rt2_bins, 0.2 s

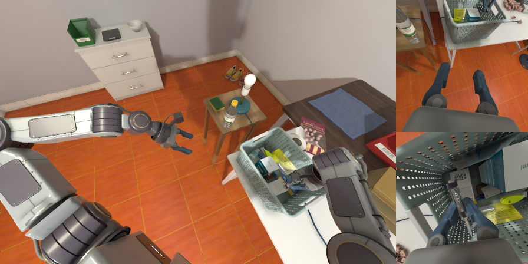R 486 -220 147, -20 14 -97, 57 82 -1, 4. L 362 176 261, 38 -66 -64, -87 -50 0, 44. Base. Camera 215 37 689, 42 28 -87, 55 -83 0

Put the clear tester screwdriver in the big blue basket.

0 128 129 105 128 128 128 255 128 128 128 128 128 128 98 128 128 128
